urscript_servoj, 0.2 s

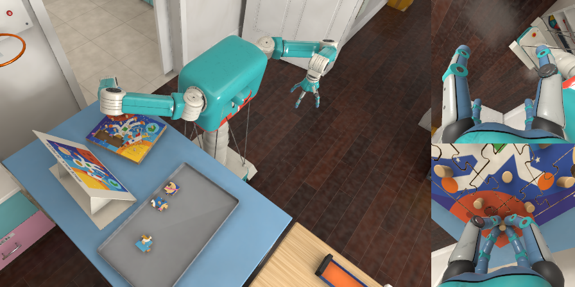R joints 88 140 114 99 -105 -61 -54, -357 -396 38, -1 0 -100, -94 -34 1, 12, tips 0 -14 123, 12 0 123, 0 12 123, -14 0 123. L joints 81 59 -43 122 -75 110 -7, 368 205 211, 0 0 -100, 0 -100 0, 126, tips 0 73 123, 73 0 123, 0 -73 123, -73 0 123. Torso joints 327. Base. Camera 677 -901 1277, -35 46 -82, 76 65 5
servoj([1.5318, 2.4418, 1.9859, 1.7349, -1.8350, -1.0587, -0.9372]) # right
rq_move(230) # right
set_thumb([0.000, -0.014, 0.123]) # right
set_index([0.012, 0.000, 0.123]) # right
set_middle([0.000, 0.012, 0.123]) # right
set_ring([-0.014, 0.000, 0.123]) # right
servoj([1.4126, 1.0252, -0.7492, 2.1270, -1.3048, 1.9276, -0.1225]) # left
rq_move(0) # left
set_thumb([0.000, 0.073, 0.123]) # left
set_index([0.073, 0.000, 0.123]) # left
set_middle([0.000, -0.073, 0.123]) # left
set_ring([-0.073, 0.000, 0.123]) # left
set_torso([0.327])
set_base([0.000, 0.000, 0.0000])

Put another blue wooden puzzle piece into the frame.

servoj([1.5247, 2.4362, 1.9818, 1.7380, -1.8391, -1.0693, -0.9358]) # right
rq_move(198) # right
set_thumb([0.000, -0.020, 0.123]) # right
set_index([0.020, 0.000, 0.123]) # right
set_middle([0.000, 0.023, 0.123]) # right
set_ring([-0.020, 0.000, 0.123]) # right
